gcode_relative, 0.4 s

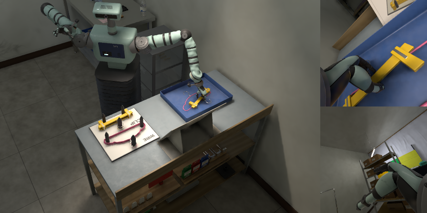R 406 -178 1411, 80 60 -6, 54 -67 51, 81, tips 13 -10 103, 18 89 104, 3 90 105. L 201 686 843, -7 -14 -99, -44 -89 15, 24, tips 13 -14 105, 12 -64 106, 6 -36 62. Base. Camera 1881 590 2349, -71 -9 -69, -14 99 2

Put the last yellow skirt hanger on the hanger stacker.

T2 G91 G1 X0.0 Y0.0 Z0.0 A0.0 B0.0 C0.0 S10.8
T2 M100 (thumb) 0.1 -5.3 0.1
T2 M100 (index) 0.0 8.2 0.1
